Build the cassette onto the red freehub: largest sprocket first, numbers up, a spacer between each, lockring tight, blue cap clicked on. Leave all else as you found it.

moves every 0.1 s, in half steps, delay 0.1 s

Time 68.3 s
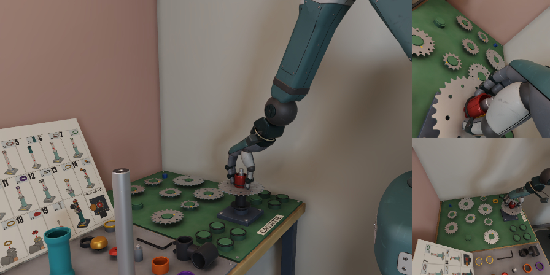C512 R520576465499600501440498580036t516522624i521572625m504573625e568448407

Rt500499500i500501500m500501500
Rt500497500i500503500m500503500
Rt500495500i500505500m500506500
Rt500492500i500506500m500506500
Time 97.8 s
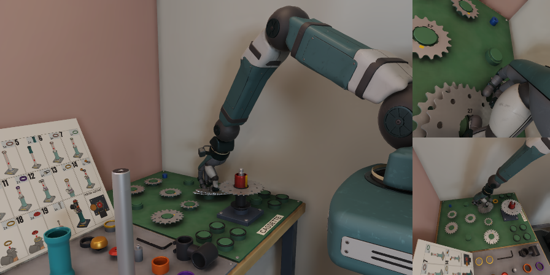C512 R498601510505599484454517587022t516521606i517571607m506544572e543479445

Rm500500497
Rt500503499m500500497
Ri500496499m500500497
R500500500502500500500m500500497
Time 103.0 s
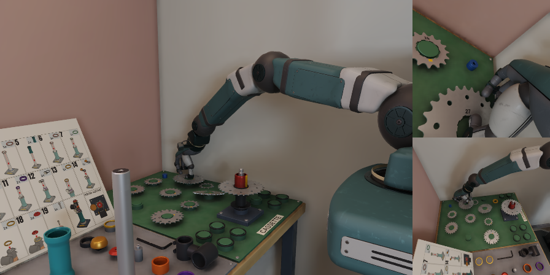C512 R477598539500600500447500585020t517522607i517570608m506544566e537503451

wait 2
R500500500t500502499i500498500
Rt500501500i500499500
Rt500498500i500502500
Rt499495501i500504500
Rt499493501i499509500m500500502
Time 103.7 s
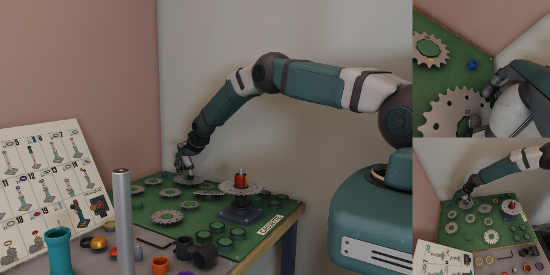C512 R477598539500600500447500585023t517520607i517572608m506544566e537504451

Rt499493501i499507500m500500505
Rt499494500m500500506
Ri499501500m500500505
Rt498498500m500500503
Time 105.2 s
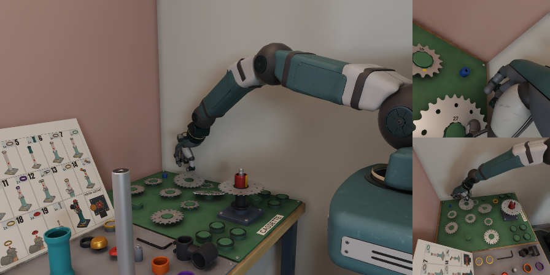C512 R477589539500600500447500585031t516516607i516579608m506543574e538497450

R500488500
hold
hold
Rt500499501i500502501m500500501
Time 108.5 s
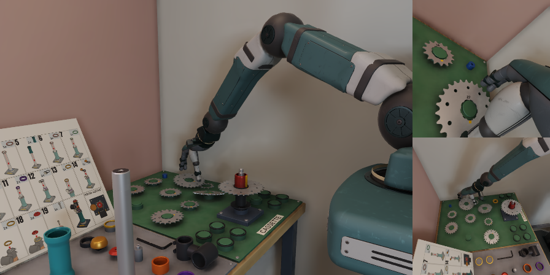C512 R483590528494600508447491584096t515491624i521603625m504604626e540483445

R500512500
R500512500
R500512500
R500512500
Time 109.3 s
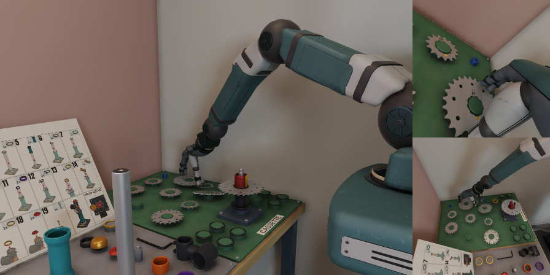C512 R482594529494600508447490584096t515491624i521603625m504604626e539486446

hold
R498500501
R499500504
R499500504
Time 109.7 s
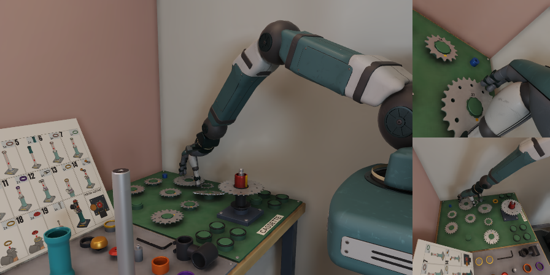C512 R482594529494600508447490584096t515491624i521603625m504604626e539487447

R499500504
R498500501
hold
hold
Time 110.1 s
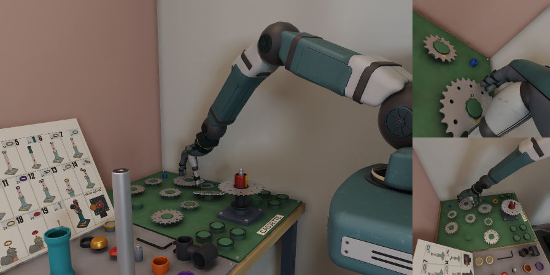C512 R482594530494600508447490584096t515490624i521603625m504604626e539487447

hold
R500498500
R500494500
R502492499
R502492499
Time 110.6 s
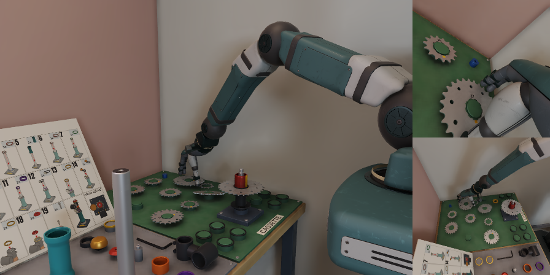C512 R482593530494600508447490584096t515490624i521603625m504604626e539487446

R502492499
R500492498
R500488498
R500480500
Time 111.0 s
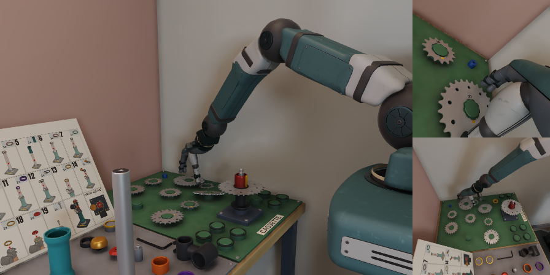C512 R482592529494600508447490584096t515490624i521603625m504604626e540485446

R500474502
R497470503
R497476503
R500486502
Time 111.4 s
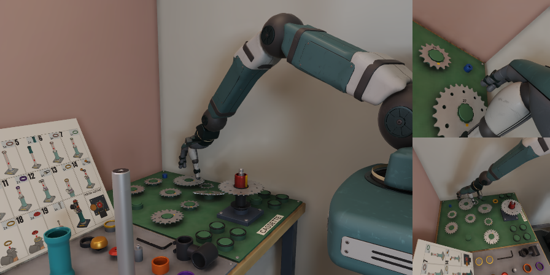C512 R482586530494600508447490584096t515490624i521603625m504604626e541482445

hold
hold
hold
R506504510505502503500t500492496i500511494m500511495
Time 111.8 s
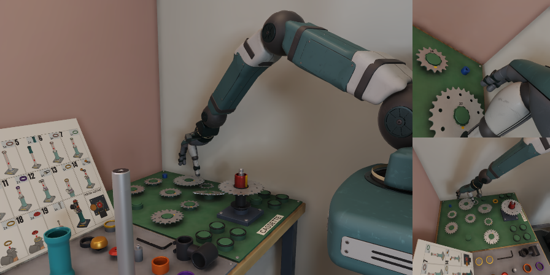C512 R482585530494599508447490584096t515490624i521603625m504604626e541482445

R513508522509502504500t498485493i500512493m500514493
R515508524509502504500t497487493i500512493
R510506519507502504500t498493496
Rt501498498
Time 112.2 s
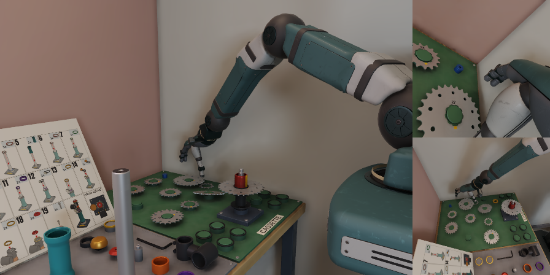C512 R484587534492599514449484584096t513477617i521616618m504617619e542483446

Rt503499500
R502500500t502499500
hold
hold
hold
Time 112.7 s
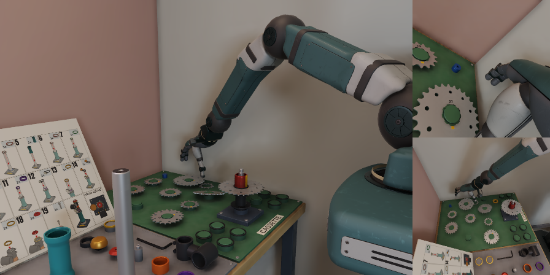C512 R484587535491599514449483584096t515476617i521617617m504618619e542484446

R500514502
R500528502
R500532500
R500526500502500500500
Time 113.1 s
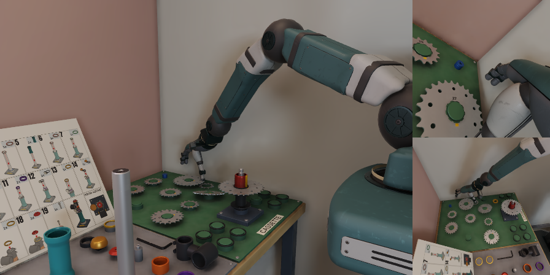C512 R484591535491599514449483584096t515476617i521617617m504618619e541487448

R498522501
R495516503
R495508505
R493502504500500500500
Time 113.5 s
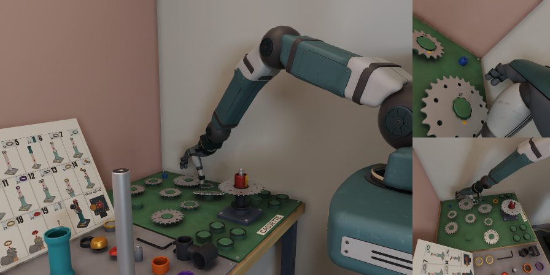C512 R484595535491599515449483584096t515476617i521617617m504618619e540490449

R492498500t499500500
R489500493500498500500
R490500491t499501500
R490500491500498500500
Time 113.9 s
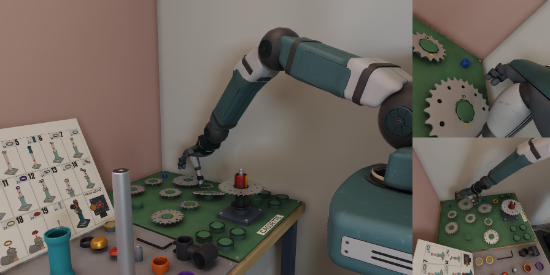C512 R482595534491599515448483584096t514476617i521617617m504618619e540490448

R493498494t501501500
hold
R498500500t502501500
hold
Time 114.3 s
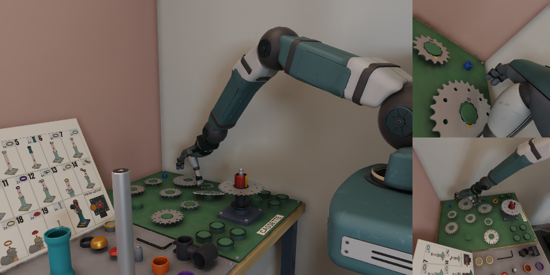C512 R481595534491599515448483583096t515477617i521617617m504618619e539490448

hold
hold
hold
R499500498
R499502494498500500500
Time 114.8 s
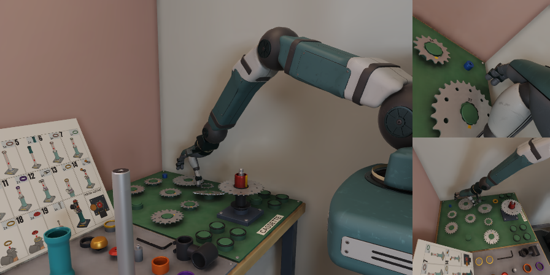C512 R481595534491599514448483583096t516477617i521617617m504618619e539490448

R500504492497500497500t500499500
R496508493493498494500
R491512494491498494500
R489512495489498493500
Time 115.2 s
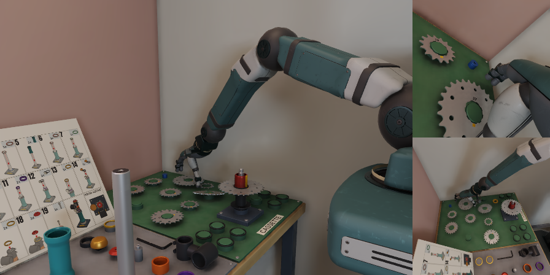C512 R480597532494599510446488583096t516476617i521617617m504618619e538491448

R491510496491498494500
hold
R499502498498500500500
hold
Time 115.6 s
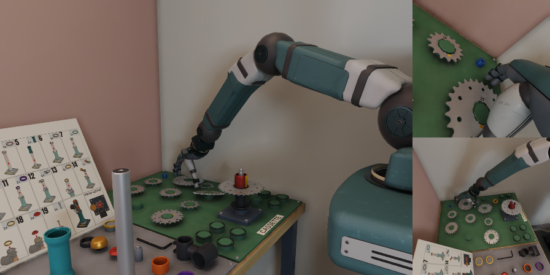C512 R479598531496600506445493584096t516476617i521617617m504618619e537493448

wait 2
Rt500506503i500496503m500495503
hold
Ri500495503m500495503
Ri500494503m500495503
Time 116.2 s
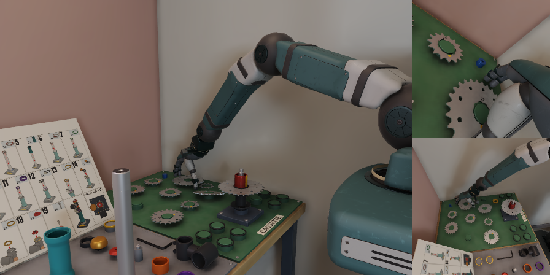C512 R479598531496600506445493584096t516481619i521613620m504613622e537493448

Ri500494503m500495503
R500500502m500495503
Rt500496498i500496502m500495502
Ri500496502m500495501
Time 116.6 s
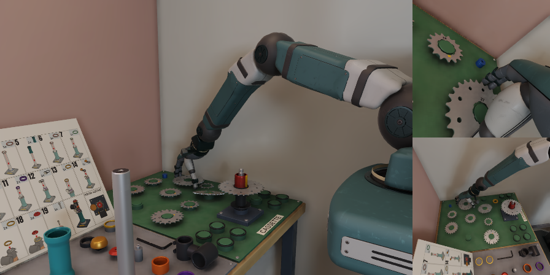C512 R478598531496600506445493584096t516480619i521606624m504606625e537493448

Rm500495500
Ri500497501m500495500
Rm500495500
Ri500493501m500499500
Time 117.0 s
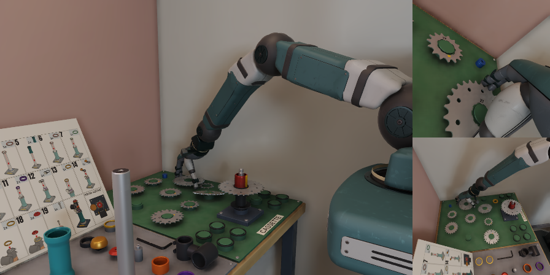C512 R478598531496600506445493584096t516477617i521601625m504602625e537493448

Rm500501500
Ri500496500
Rt499505502i500499501m500498501
Rt500507503i500497501m500496500
hold
R500500500i500495501
